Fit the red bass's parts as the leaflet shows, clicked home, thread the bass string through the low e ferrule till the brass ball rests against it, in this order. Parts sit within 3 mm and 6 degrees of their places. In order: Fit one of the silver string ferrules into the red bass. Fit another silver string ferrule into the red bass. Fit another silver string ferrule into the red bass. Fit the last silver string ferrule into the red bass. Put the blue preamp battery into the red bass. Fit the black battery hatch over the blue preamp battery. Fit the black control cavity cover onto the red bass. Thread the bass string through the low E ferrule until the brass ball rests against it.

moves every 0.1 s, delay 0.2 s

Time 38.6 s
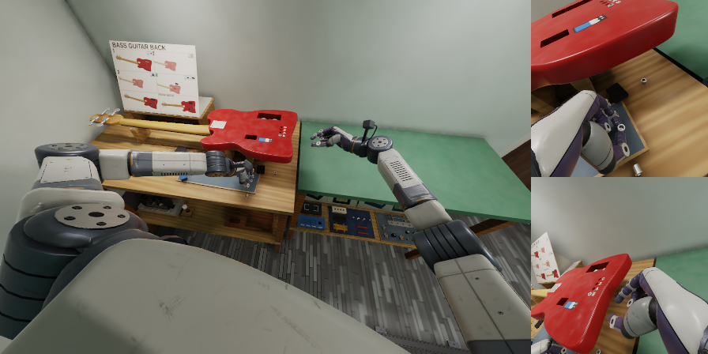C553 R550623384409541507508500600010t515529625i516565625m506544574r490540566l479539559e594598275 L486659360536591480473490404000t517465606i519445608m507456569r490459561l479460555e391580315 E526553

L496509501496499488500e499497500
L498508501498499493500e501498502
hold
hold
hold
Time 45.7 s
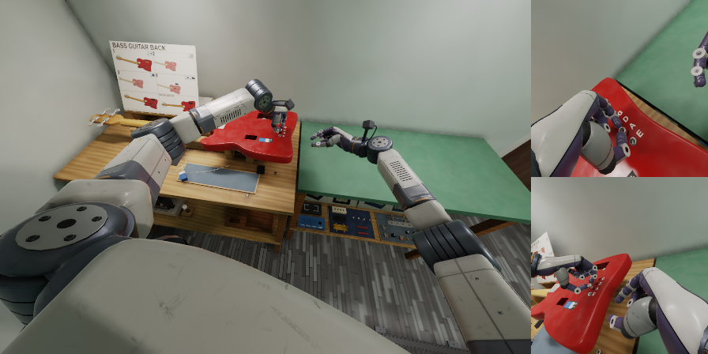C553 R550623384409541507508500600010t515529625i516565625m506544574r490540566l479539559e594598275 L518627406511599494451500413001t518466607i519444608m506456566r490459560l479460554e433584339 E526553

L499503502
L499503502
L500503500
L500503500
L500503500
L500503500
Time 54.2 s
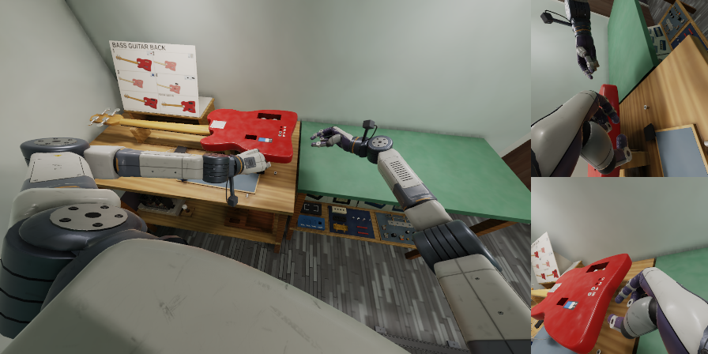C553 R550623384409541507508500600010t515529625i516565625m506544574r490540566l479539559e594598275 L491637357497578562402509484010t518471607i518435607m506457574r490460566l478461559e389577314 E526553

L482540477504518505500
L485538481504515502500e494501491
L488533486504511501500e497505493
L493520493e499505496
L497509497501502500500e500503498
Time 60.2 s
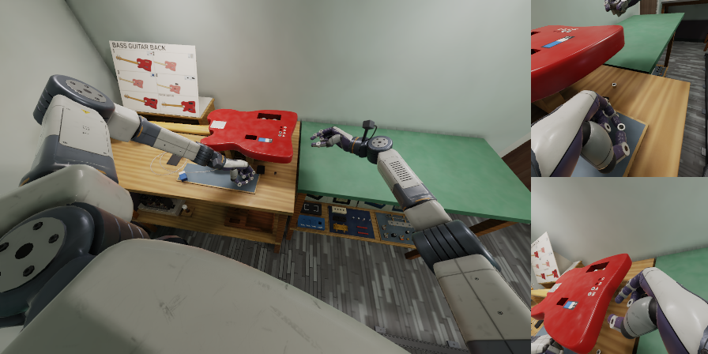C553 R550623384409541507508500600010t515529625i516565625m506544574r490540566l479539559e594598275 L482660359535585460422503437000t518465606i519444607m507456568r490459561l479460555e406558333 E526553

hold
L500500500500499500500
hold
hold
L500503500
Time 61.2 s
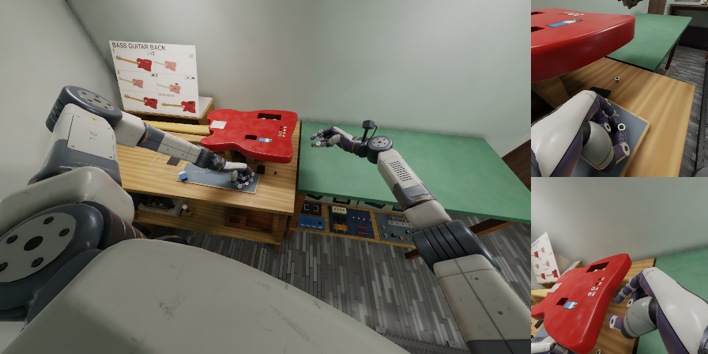C553 R550623384409541507508500600010t515529625i516565625m506544574r490540566l479539559e594598274 L482664359537582457424500435000t518465607i519444608m507456568r490459561l479460555e407562333 E526553

Lt500506500i499492500m500500502r500500502l500500502
Lt500503499l500501503
Lm500500505r500500502
Li500499500r500500502l500501503
Lr500500502
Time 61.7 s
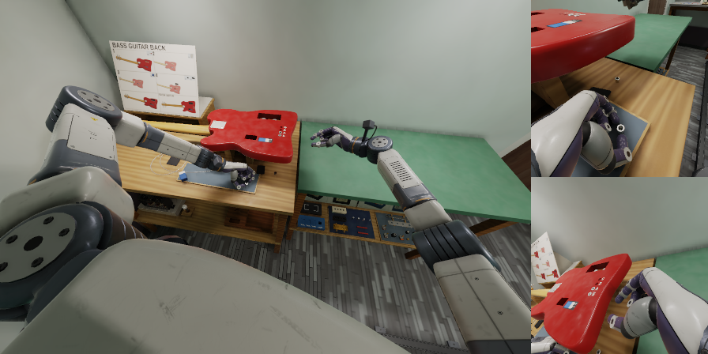C553 R550623384409541507508500600010t515529625i516565625m506544574r490540566l479539559e594598275 L482664359537582457424500435010t518471606i518435608m507457571r490459563l478461557e407562333 E526553

Lr500500502
Lm500500501
Lr500501501
Lr500501501
Le496505497
Le492509494
L500501500e490512492
Le491512492
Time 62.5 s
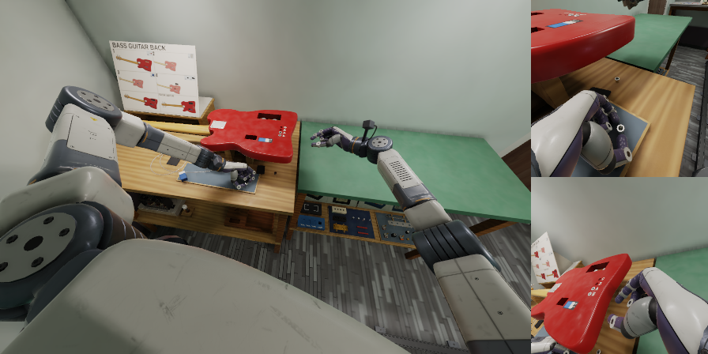C553 R550623384409541507508500600010t515529625i516565625m506544574r490540566l479539559e594598274 L482663359537582457424500435011t518471606i518435608m507457574r490460566l478461560e405563332 E526553

Le491513491
Ll501500500e491513491
Le491512491
Le492512491
Le493514491
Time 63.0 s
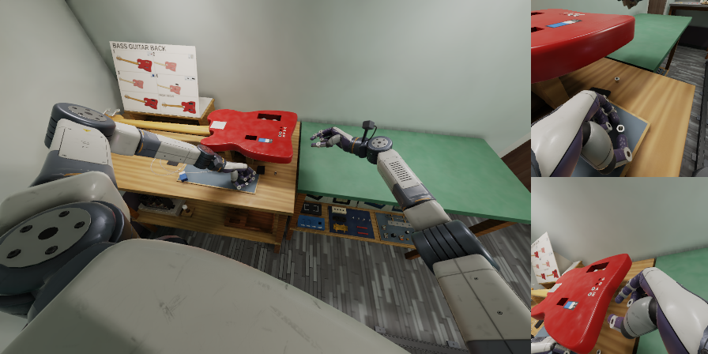C553 R550623384409541507508500600010t515529625i516565625m506544574r490540566l479539559e594598275 L482664359537582457424500435011t518471606i518435608m507457574r490460566l479461560e401569328 E526553

Le494512492
Lr499499500e494512492
Le494513491
Le495514491
L500500499499500499500e496515491
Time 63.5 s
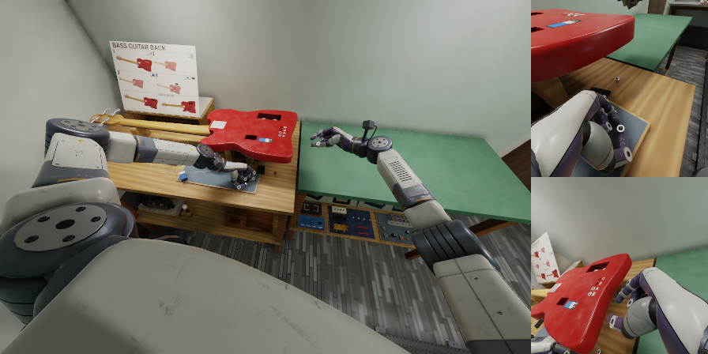C553 R550623384409541507508500600010t515529625i516565625m506544574r490540566l479539559e594598275 L482664359537582457424500435011t518471606i518435608m507457574r490460566l479461559e397575323 E526553

Le496514491
Lr501500500e496514491
Le497515491
Le497516490
Le498517489
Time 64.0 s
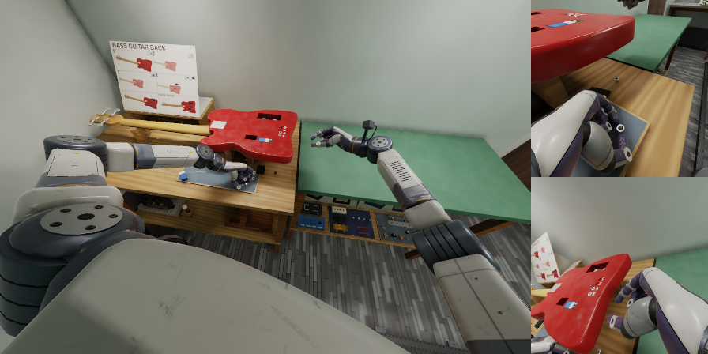C553 R550623384409541507508500600010t515529625i516565625m506544574r490540566l479539559e594598275 L482663359538582457424500435011t518471606i518435608m507457574r490459566l479461560e395582318 E526553

Le499518489
Lr499501500e499517489
Le500518489
Le501519488
Le502521487
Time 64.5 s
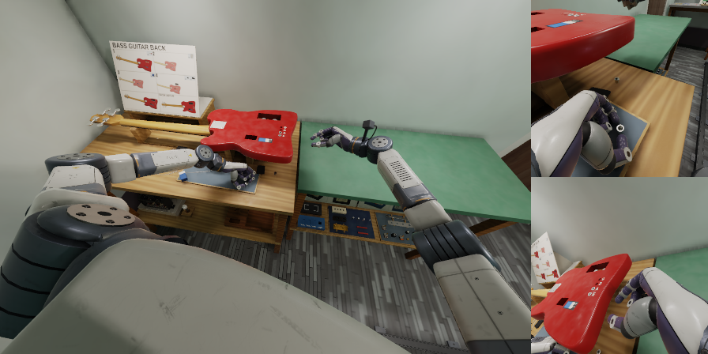C553 R550623384409541507508500600010t515529625i516565625m506544574r490540566l479539559e594598275 L482664359538582457424500435011t518471606i518435608m507457574r490460566l479461560e394590313 E526553

Le504523486
Ll500500501e505525485
L499498501501500501500r500499500e504519487
L498491502502500502500e499505495
L498487503505501504500
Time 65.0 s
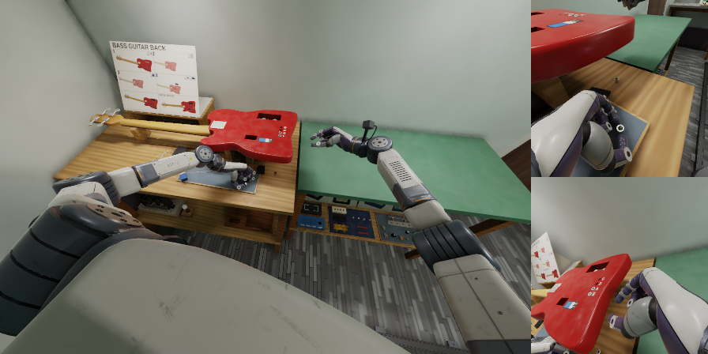C553 R550623384409541507508500600010t515529625i516565625m506544574r490540566l479539559e594598275 L482664359538582457424500435011t518471606i518435608m507457574r490460566l479461560e395601306 E526553

L499487501509501508500l500500499
L500491499510500509500
L500493498509500508500
L503495498507501506500e498499498
L512494497507504504500e510530485
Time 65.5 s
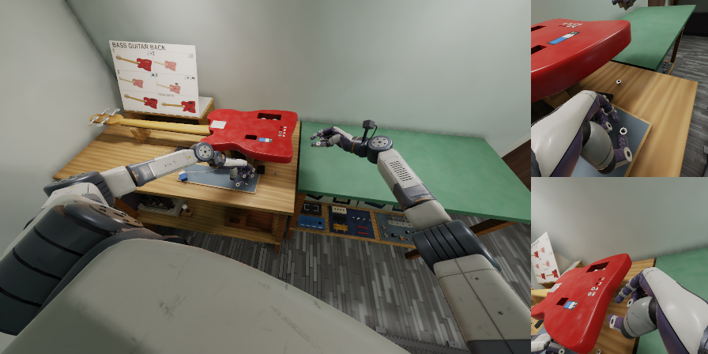C553 R550623384409541507508500600010t515529625i516565625m506544574r490540566l479539559e594598275 L481659360528590467424500435011t518471606i518435608m507457574r490459566l478461560e392594307 E526553

L507495498507502504500e523559466
L496497498508498507500e531568455
L490497498510497510500e531554460
L495496498511499511500e524534475
L500495499510500510500e517518487
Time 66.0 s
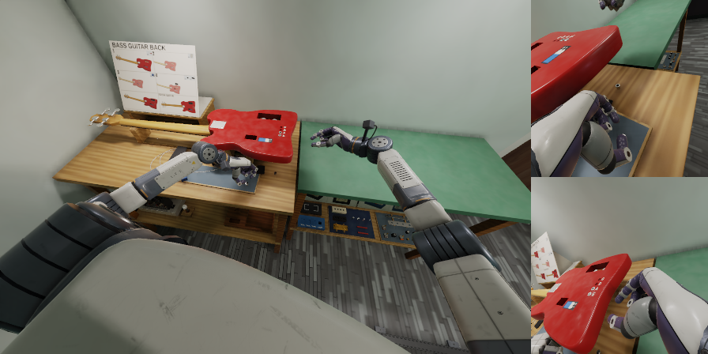C553 R550623384409541507508500600010t515529625i516565625m506544574r490540566l479539559e594598274 L482657360519596479424501436011t518471606i518435608m507457574r490459566l478461559e401617292 E526553

L501496499507500507500e510510493
hold
hold
hold
hold
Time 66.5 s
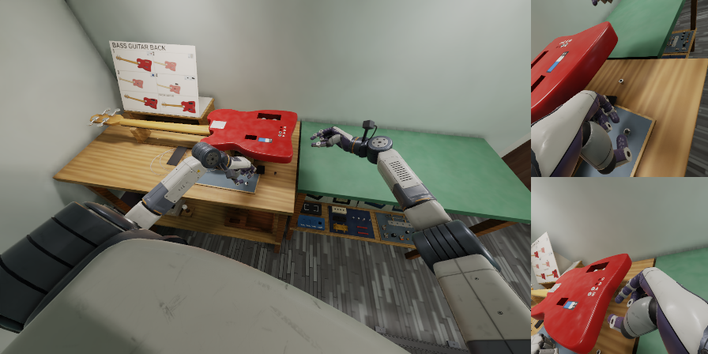C553 R550623384409541507508500600010t515529625i516565625m506544574r490540566l479539559e594598275 L481655359508599491424500435011t518471606i518435608m507457574r490459566l478461559e406622288 E526553

L501503501500503500500e504502500
L502507502500505500500e507505500
L502510502500507499500e509506500
L502512502500507500500e509506500
L502512501500505500500e507505499
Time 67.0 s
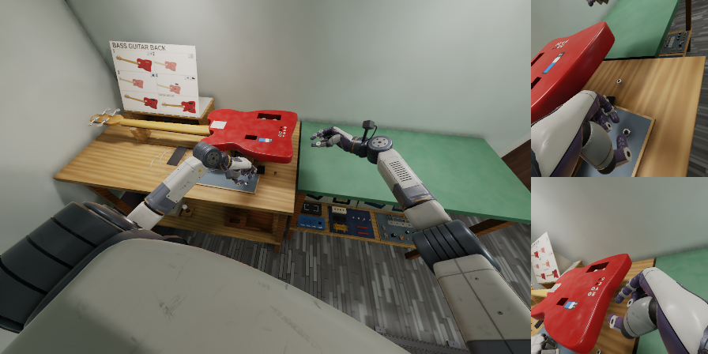C553 R550623384409541507508500600010t515529625i516565625m506544574r490540566l479539559e594598275 L481657360507599490420500440011t518471606i518435608m507457574r490459566l478461559e408624288 E526553

L501511500
L500507500
L500503500
hold
Lt500495500i501505500
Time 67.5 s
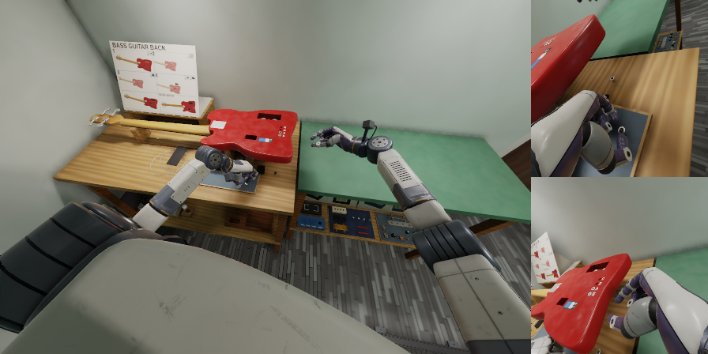C553 R550623384409541507508500600010t515529625i516565625m506544574r490540566l479539559e594598275 L482662360507599490418500443011t518471606i518435608m507457574r490459566l478461559e410625288 E526553

hold
Li500505500
Li500505500
Lt500499500i500505500
Lt500498500i501505500
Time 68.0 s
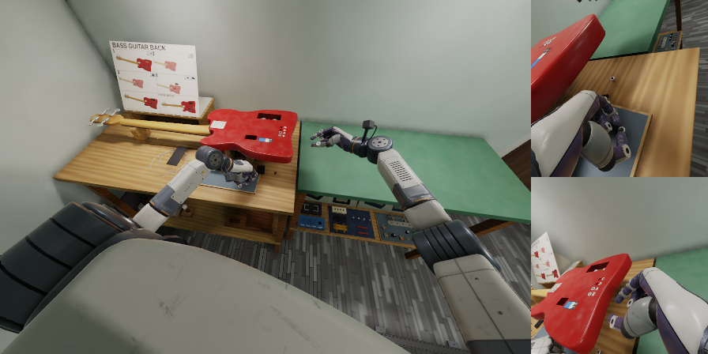C553 R550623384409541507508500600010t515529625i516565625m506544574r490540566l479539559e594598275 L482662360507599490418500443003t518466606i518441608m507457574r490459566l478461559e410625288 E526553

Lt500497500i501505500
Lt500500499i500501499r500500499
Lt500498498i500503498m500500497r500500497l501499498
hold
Lt500496498i500504498m500500497r500500497l501500497
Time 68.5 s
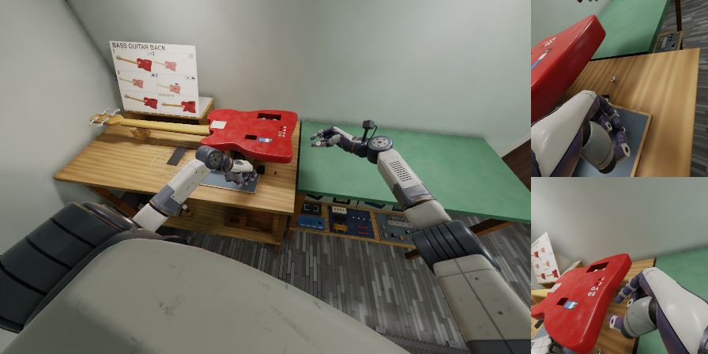C553 R550623384409541507508500600010t515529625i516565625m506544574r490540566l479539559e594598275 L482662360507599490418500443001t518467606i519444608m507457574r490459565l478461559e410625288 E526553

Li501504498m500500497r500500497l500500498
Lm500500497l500500498
Lm500500497r500499497l500499498
L500496500500501500500
L499487499502501500500
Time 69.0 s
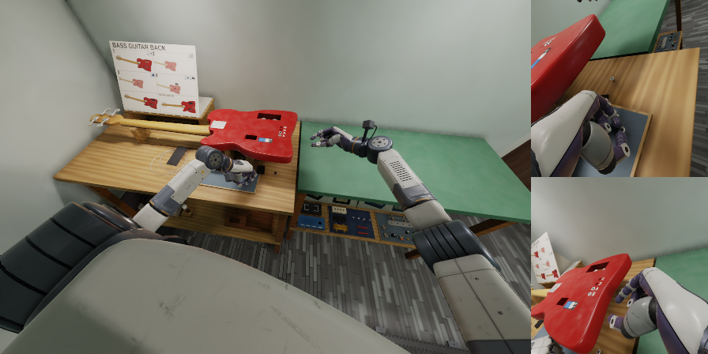C553 R550623384409541507508500600010t515529625i516565625m506544574r490540566l479539559e594598275 L482662360507599490418500443001t518466606i519444608m507456568r490459561l478460555e410625288 E526553

L498482498506503500500t500497499m500499499r500499499l500500499
L497484496510505500500
L496488494514507500500
L495490493516508500500
L494490493517508500500
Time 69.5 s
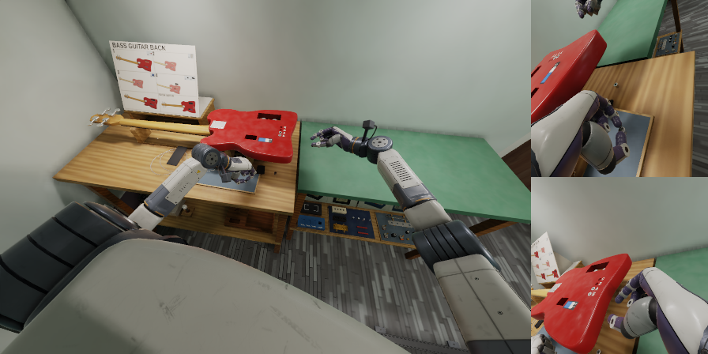C553 R550623384409541507508500600010t515529625i516565625m506544574r490540566l479539559e594598274 L481655359507600502414507449002t518466607i519444608m507456567r490458559l478459554e406623285 E526553

L494491493517508500500
L494491494517508501500
L495491493517508501500
L495491494517508500500
L495492493516508500500
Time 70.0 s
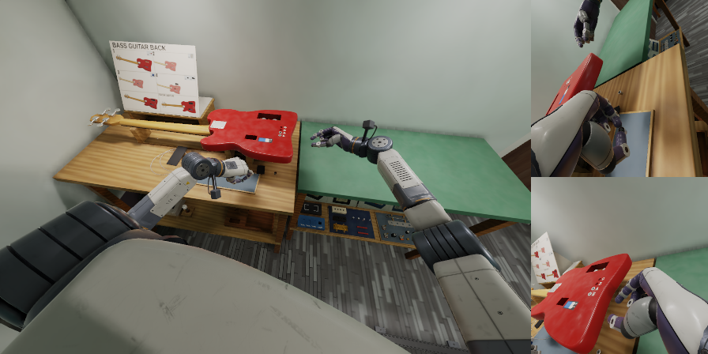C553 R550623384409541507508500600010t515529625i516565625m506544574r490540566l479539559e594598274 L478650357508595530408519465002t518466607i519444608m507455567r490458559l478460554e399621275 E526553

L494493495514507500500
L495494496512506500500e487489489
L497496497508504500500
hold
hold
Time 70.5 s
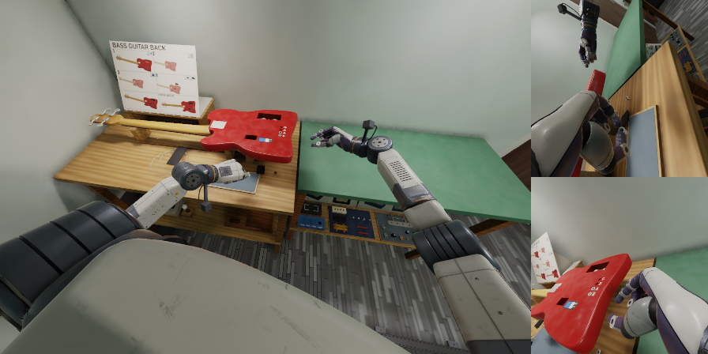C553 R550623384409541507508500600010t515529625i516565625m506544574r490540566l479539559e594598275 L476646355512586549405525481002t518466607i519444608m507455567r490458559l478460554e393616268 E526553

hold
Le495495504
Le488486510
Le483478515
Le482475517
Le484476517
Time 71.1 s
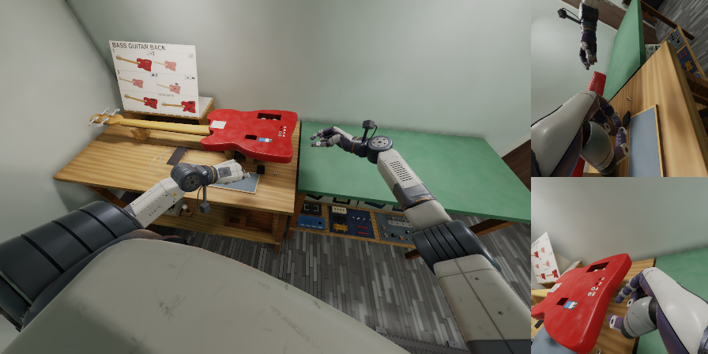C553 R550623384409541507508500600010t515529625i516565625m506544574r490540566l479539559e594598275 L476646355512586550405525481002t518466607i519444608m507455567r490458559l478460554e389612271 E526553

L504499501500501498500
L510495502501502496500
L518490504501503492500
L526485506502505488500
L532481508503505484500
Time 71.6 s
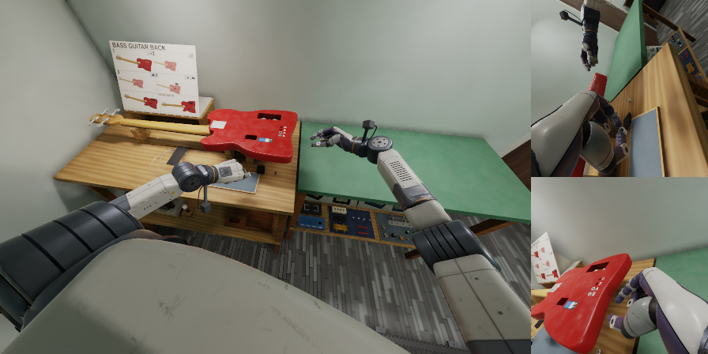C553 R550623384409541507508500600010t515529625i516565625m506544574r490540566l479539559e594598274 L479645356516585550406528483002t518466607i519444608m507455567r490458559l478460554e386606277 E526553

L536477510503505482500
L536473511503504481500
L534470513503503481500e510500525
L532469515503502480500e514505522
L531467517502501480500e523519513
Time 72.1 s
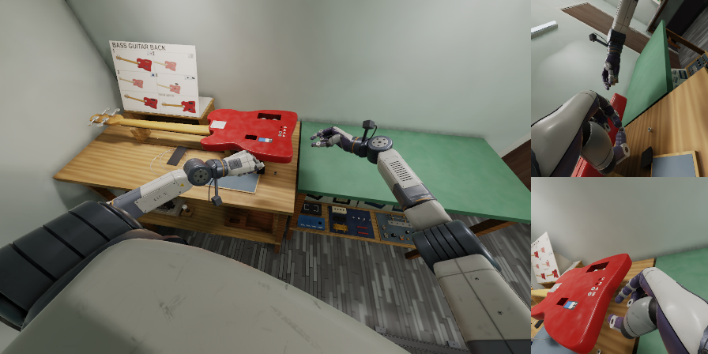C553 R550623384409541507508500600010t515529625i516565625m506544574r490540566l479539559e594598274 L496634360543575551416554492002t518466607i519444608m507455567r490458559l478460554e390608287 E526553

L529467519501499480500e532531505
L527466521500497480500e538534503
L524466526500495481500e539529507
L522467530498493482500e538522512
L520470534496491483500e528508523
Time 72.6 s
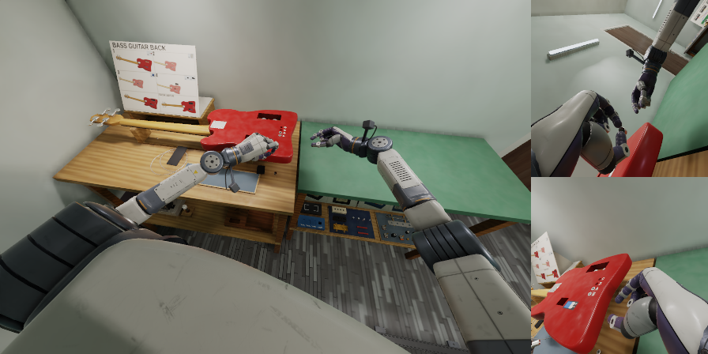C553 R550623384409541507508500600010t515529625i516565625m506544574r490540566l479539559e594598275 L511617370564555553439579492002t518466607i519444608m507455567r490458559l478460554e405619292 E526553

L519473537494490485500e509482542
L516480538492489488500e493456558
L511487539491488492500e494450556
L508495539489487496500e503458546
L507500537487487499500e511467537
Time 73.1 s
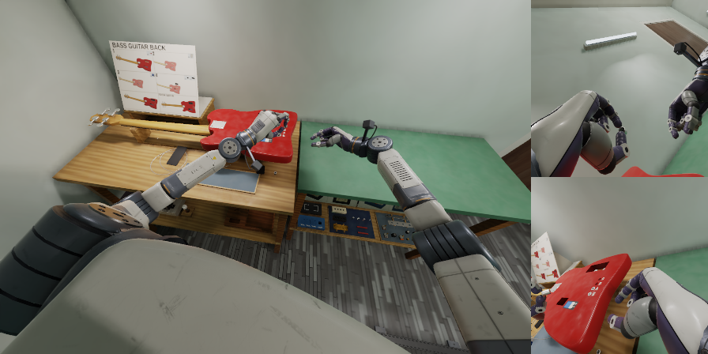C553 R550623384409541507508500600010t515529625i516565625m506544574r490540566l479539559e594598274 L521603387568543559463590476002t518466607i519444608m507455567r490458559l478460554e410609313 E526553

L507505535485487502500e514471532
L506509532484488505500e515472529
L505512527484490508500
L503514522484492509500t501496498
L501514517484493510500
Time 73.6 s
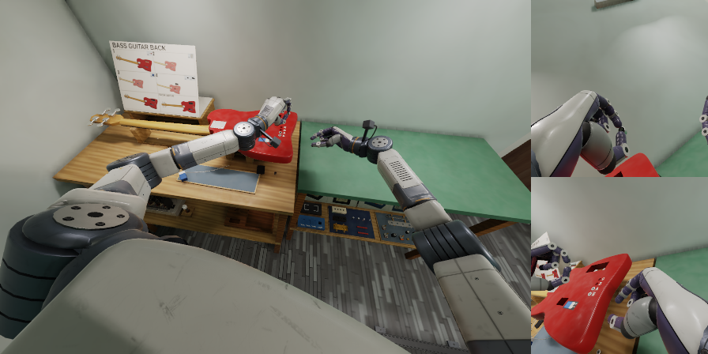C553 R550623384409541507508500600010t515529625i516565625m506544574r490540566l479539559e594598274 L524605405554559560470580449002t518466607i519444608m507455567r490458559l478460554e417595328 E526553

L500515513485494511500
L499514509485495512500
L498515506485497513500
L497513504484498513500
L495512501484499513500e510472512
